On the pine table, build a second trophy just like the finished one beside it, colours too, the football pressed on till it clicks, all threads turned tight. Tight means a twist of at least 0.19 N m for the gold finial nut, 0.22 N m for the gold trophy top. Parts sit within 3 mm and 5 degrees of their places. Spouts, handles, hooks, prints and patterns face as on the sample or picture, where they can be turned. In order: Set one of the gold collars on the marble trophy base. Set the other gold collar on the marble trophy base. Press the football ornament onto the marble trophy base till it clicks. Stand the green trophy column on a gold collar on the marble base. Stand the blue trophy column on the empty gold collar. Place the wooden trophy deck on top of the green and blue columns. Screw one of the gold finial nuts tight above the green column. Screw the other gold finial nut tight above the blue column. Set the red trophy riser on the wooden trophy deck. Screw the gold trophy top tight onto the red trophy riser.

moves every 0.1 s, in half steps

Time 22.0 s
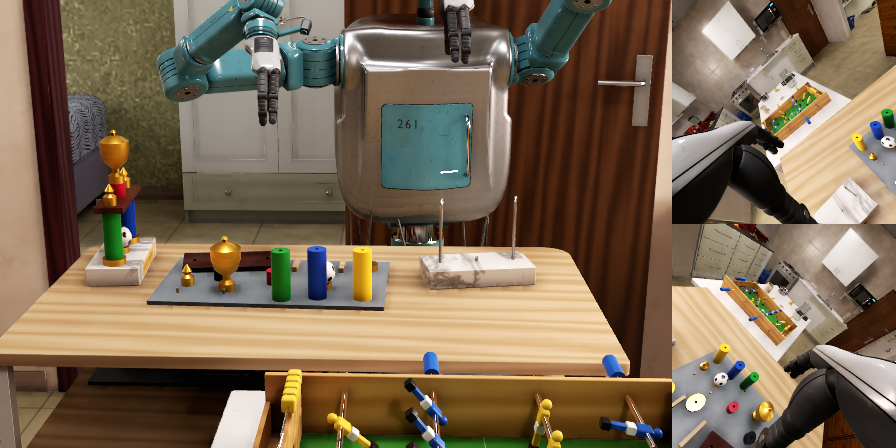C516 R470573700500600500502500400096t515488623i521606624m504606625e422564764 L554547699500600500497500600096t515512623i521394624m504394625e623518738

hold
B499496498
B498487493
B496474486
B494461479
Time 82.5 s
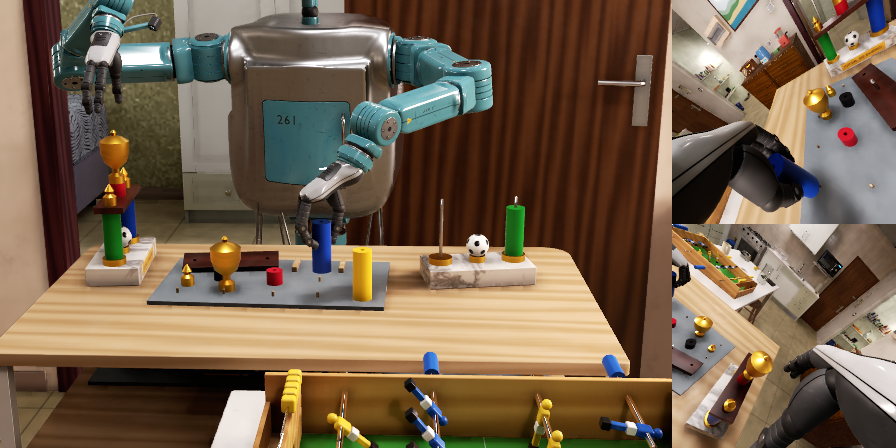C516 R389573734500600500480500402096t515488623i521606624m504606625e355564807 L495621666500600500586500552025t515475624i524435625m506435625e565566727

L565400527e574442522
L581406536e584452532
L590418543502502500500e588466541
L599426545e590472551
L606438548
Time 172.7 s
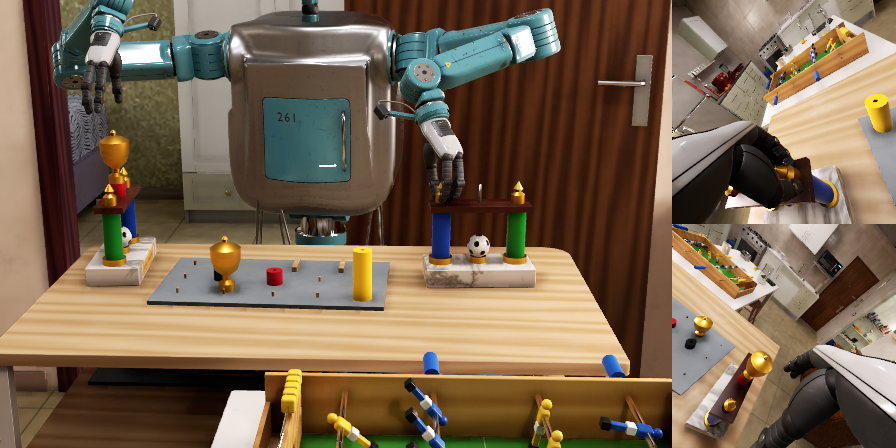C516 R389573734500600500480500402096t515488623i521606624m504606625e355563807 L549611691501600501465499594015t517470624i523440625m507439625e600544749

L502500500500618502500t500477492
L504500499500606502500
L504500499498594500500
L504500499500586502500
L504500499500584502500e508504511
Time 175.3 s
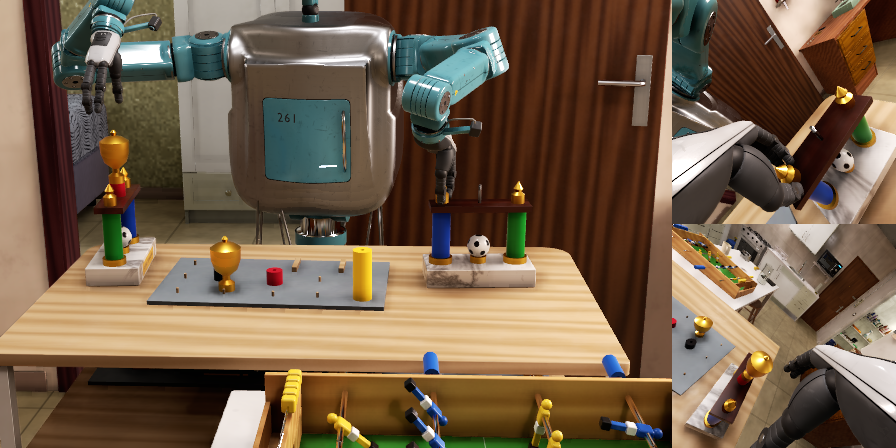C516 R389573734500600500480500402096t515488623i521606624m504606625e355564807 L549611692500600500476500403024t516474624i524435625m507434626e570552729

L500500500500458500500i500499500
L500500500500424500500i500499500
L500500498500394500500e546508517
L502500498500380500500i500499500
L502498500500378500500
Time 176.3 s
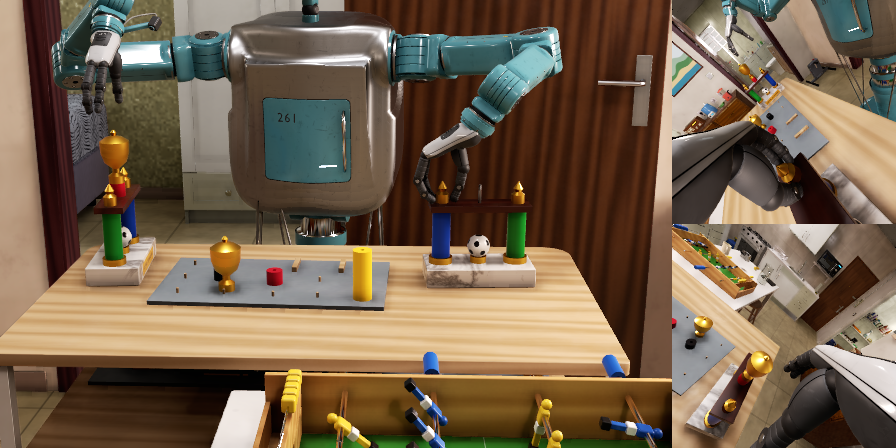C516 R389573734500600500480500402096t515488623i521606624m504606625e355563807 L550611691502600501600498503026t515474624i524433625m507433626e604553751

L498500502498402502500
L498500500498410502500
L500500500498414502500
L500500502500418500500
Re500498500 L500500502500420500500e508514511
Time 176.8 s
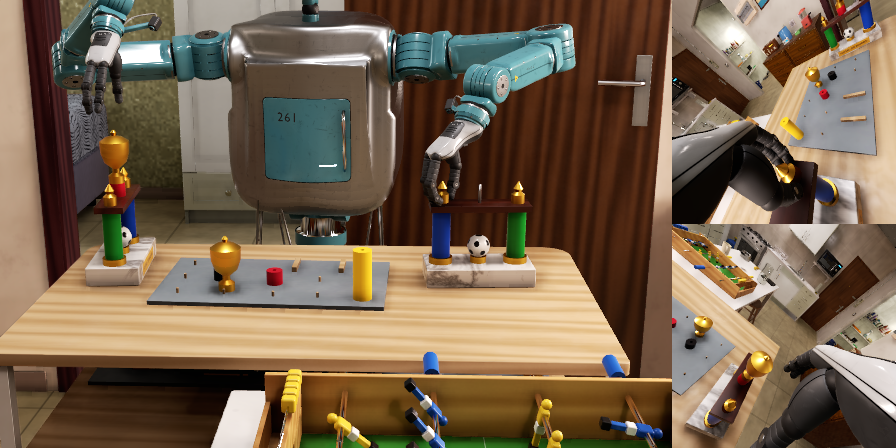C516 R389573734500600500480500402096t515488623i521606624m504606625e355563807 L550611692501600501566499575026t515474624i524433625m507433626e612552763

Re500498500 L500500498500416500500e502522498
L502500498500410500500
L500498498498402500500
L500498498498390500500
L500500500498382500500
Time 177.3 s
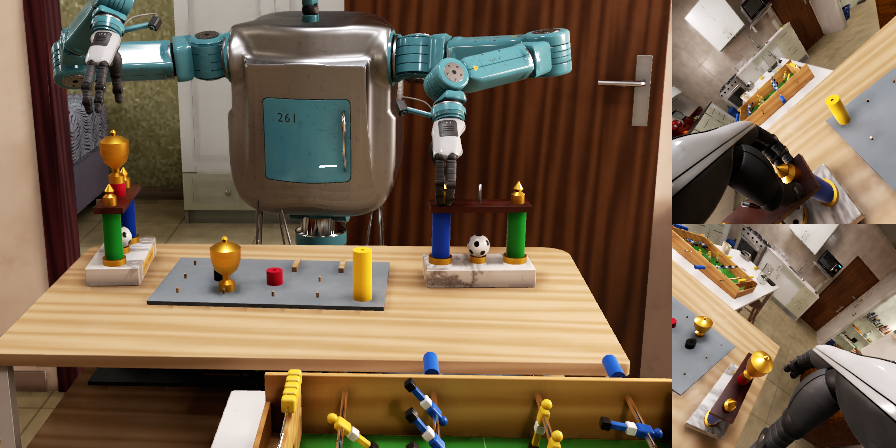C516 R389573734500600500480500402096t515488623i521606624m504606625e355563807 L550611692500600501488499599026t515474624i524433625m507433626e608553756

L500500500500378498500e424478418
L502500500500376498500
L500500500500376498500e407486427
L498502502502376500500e406472440
L498502502502376500500e404456452
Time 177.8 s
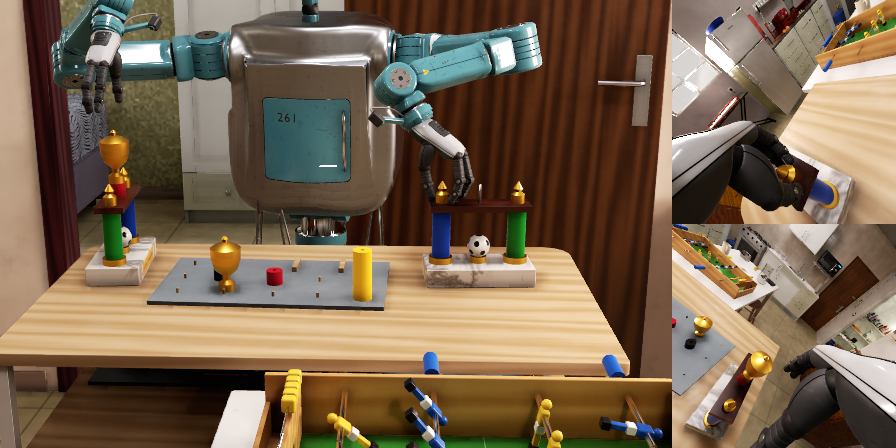C516 R389573734500600500480500402096t515488623i521606624m504606625e355563807 L550611692500600500406499534026t515474624i524433625m507433626e587548737

L500498500500390498500t500495500i500504500m500506499e424470467
L500496498500418498500e445482479
Li500504500m500506500e472484492
L500500500500508500500t500501500i500504500m500505500
L502500500500552500500i500504500m499500500
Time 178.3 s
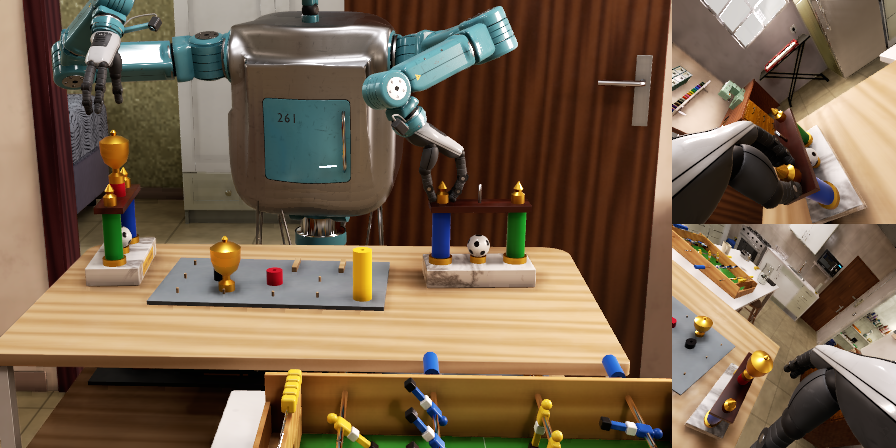C516 R389574734500600500480500402096t515488623i521606624m504606625e355563807 L549611692500600500402501480019t515472625i524437625m507439626e575543733

L502502500500590502500t501491498i500502499m499503498
L502500498500614502500t501480495i499505498m499506497
L500500500500622500500t502472491i498508497m500511495
L502500500500624500500t501474491i498509497m500511495
L502500500500624500500i499510497m500513495
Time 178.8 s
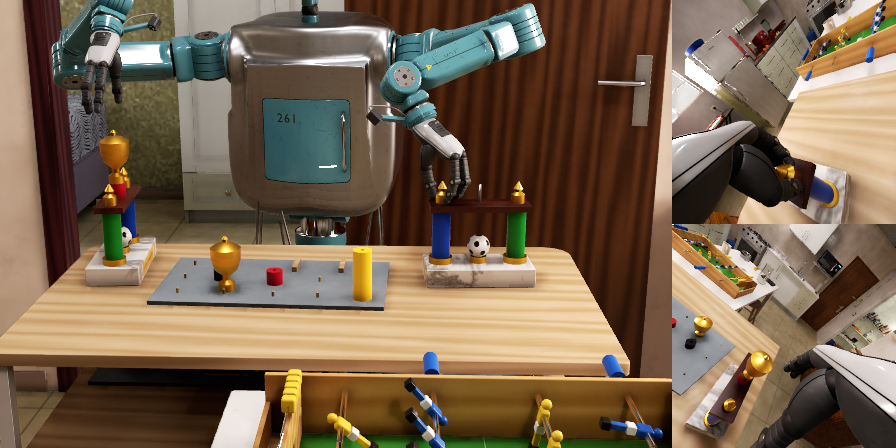C516 R388573734500600500480500402096t515488623i521606624m504606625e355563807 L549611692500600501428500569016t517470625i523439625m507439625e593542743

L502500500500622502500
L502500498500620502500t499475491
L502500498498614500500
L502500498498602500500
L502500498500590502500
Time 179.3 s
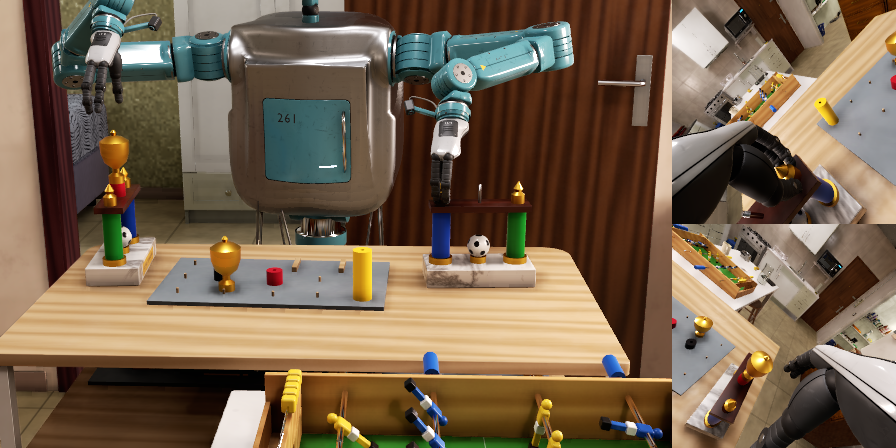C516 R389573734500600500480500402096t515488623i521606624m504606625e355563807 L549611692501600500523499597016t516469625i524439625m507438626e611552761

L502500498500584502500
L502500498500584502500
L502500498500582502500
Re500502500 L502500498500584502500e487518474
L502500498500592500500e475530460
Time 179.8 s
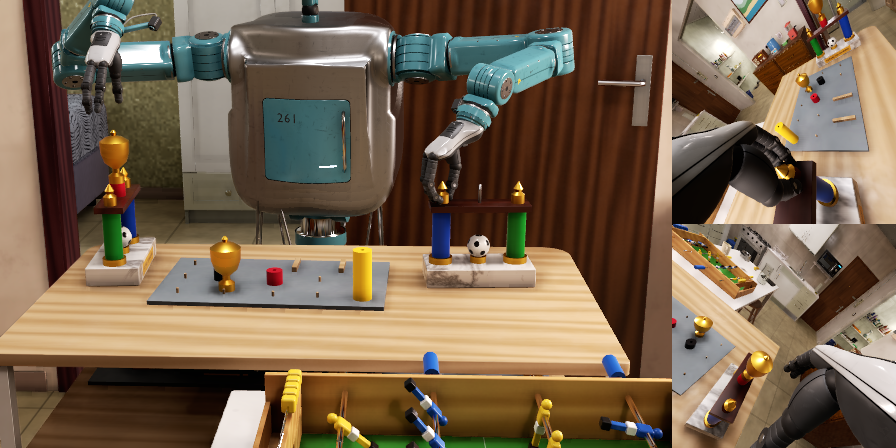C516 R389573734500600500480500402096t515488623i521606624m504606625e355563807 L549611691501600500584499555016t516469625i525439625m507438626e611555761

L500500498502598500500
L500500498502608502500
L500502500502618502500
L500502500502622502500
L500500500502624500500e399502419
